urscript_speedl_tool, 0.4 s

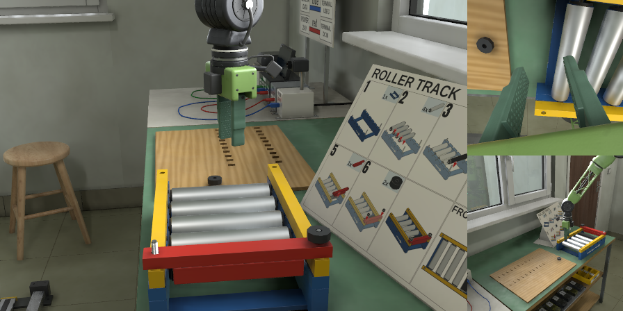R -10 294 938, 0 100 0, 45 0 -89, 42. Base. Camera 434, -1 32 95, 100 2 0

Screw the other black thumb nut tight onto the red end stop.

speedl(in_tool([0.037, -0.197, 0.063, -0.01, 0.00, -1.30]), a=5)
rq_move(153)
set_base([0.000, 0.000, 0.000])
